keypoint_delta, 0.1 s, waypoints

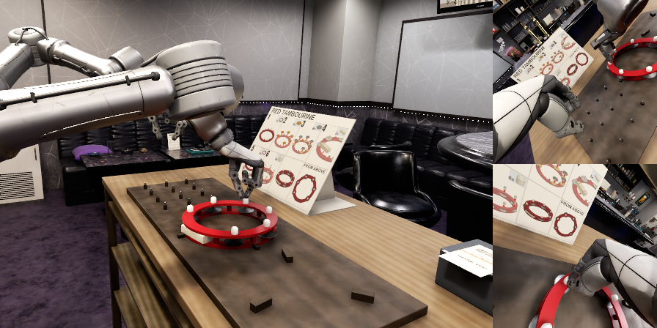R 9 299 906, 2 100 2, 99 -2 11, 0, tips 17 40 134, 19 52 134, 7 47 74, -10 45 65. L -231 181 1079, 0 100 0, -99 0 -11, 27, tips 15 -29 134, 25 -72 135, 6 -72 135, -11 -44 71. Camera 376, 1 24 97, 100 -3 0

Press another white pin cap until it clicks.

R499518501497499496497499496t501505499i499501500m500500499 L502501501504499500495499499t500500500m500501500r500500499
